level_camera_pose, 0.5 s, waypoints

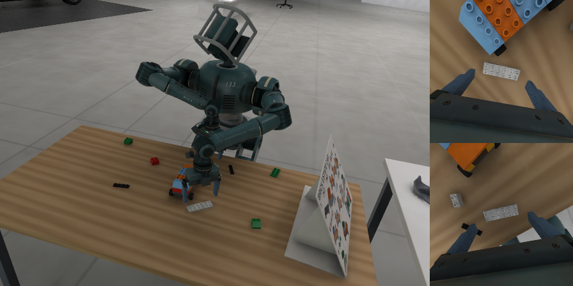R 33 757 1221, 0 100 1, -78 0 63, 110. L 5 771 929, 0 100 0, 92 0 40, 110. Base. Camera 828, 4 50 86, 100 -7 0
R508689555500600501422500563110 L501693482500600500592500540110 B500500500

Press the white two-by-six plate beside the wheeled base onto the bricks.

R508693556500600501422500563110 L501693482499600500592501540110
